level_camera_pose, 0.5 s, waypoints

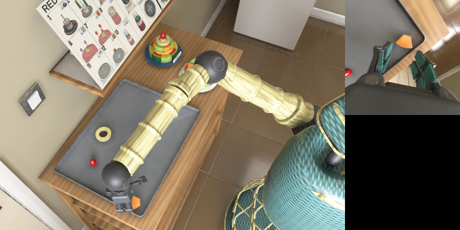R -155 1117 367, 1 100 1, 5 1 -100, 58. Camera 2036, 1 84 54, 100 -1 0
R461779342501600501505501400058

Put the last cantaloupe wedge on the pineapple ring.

R462785342
